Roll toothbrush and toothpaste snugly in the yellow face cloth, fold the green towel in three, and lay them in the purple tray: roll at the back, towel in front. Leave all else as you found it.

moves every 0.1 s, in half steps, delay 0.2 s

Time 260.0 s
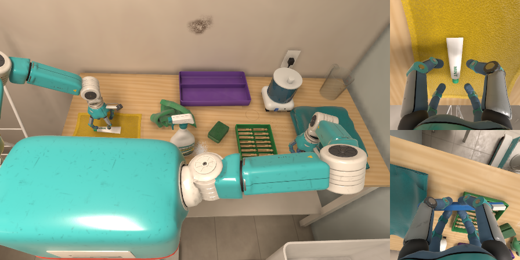C557 R617717365501600500411500546018t500484623i517500622m500516623r483500623e592628307 L412732405500600500574500433060t500536623i536500623m500463623r464500622e357638382

R452450532500478503500
R435442540498472501500i486499493r516499492
R423442544500466500500
R418444545500464500500i486499493m499485493r516499493
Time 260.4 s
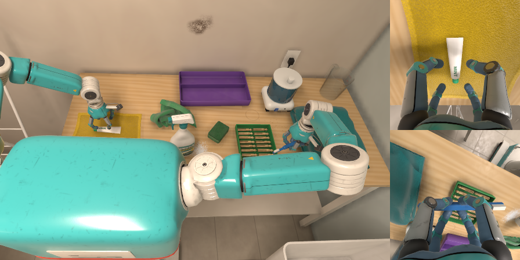C557 R608708372500600500405500533018t500484623i517500622m500516623r483500623e592627307 L412732405500600500574500433060t500536623i536500623m500463623r464500622e357638382

R420448541500464500500i486499493m499485493r516499493
R422450540500464500500i486499493m499485493r516499492
R422448540500466500500i486499493m499485492r516499492
R419448539500466500500i486499493m499485492r516499492
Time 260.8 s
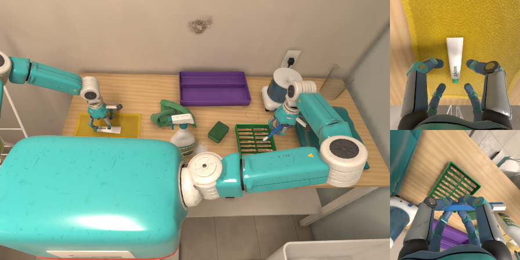C557 R593697381500600500401500510018t500484623i517500622m500516623r483500623e592626311 L412732405500600500574500433060t500536623i536500623m500463623r464500622e357638382

R419450539500464500500t500512494i486499493m499485492r516499492
R420450541500464500500i486499493m499485493r516499492
R422450540501466502500i486498493m499485493r516498492
R427452536501468502500i486498493m499485493r516498492e479482554
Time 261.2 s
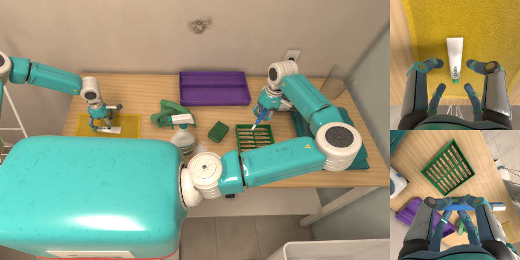C557 R576687390501600500401501484018t500484623i517500622m500516623r483500623e590625321 L412732405500600500574500433060t500536623i536500623m500463623r464500622e357638382

R441462528500474500500i486498493m499485492r516498492
R461472518500484500500i486498493m499485492r516498492
R479484509500490500500i486498493m499485492r516498492
Ri486498493m499485493r516498492
